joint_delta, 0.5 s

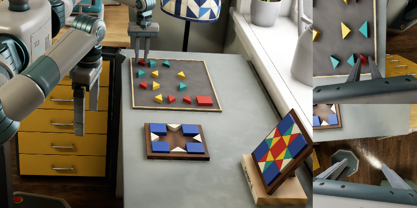R joints 108 69 -72 132 -61 110 -111, 380 -351 228, 0 0 -100, 0 -100 0, 128. L joints 92 94 -93 125 90 -90 -41, 383 522 30, 0 0 -100, -95 -30 0, 27. Torso joints 637. Camera 706 -1547 967, -10 87 -48, 98 16 8

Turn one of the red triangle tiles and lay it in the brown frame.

R500500500499499500499500 L515424541541538459704495
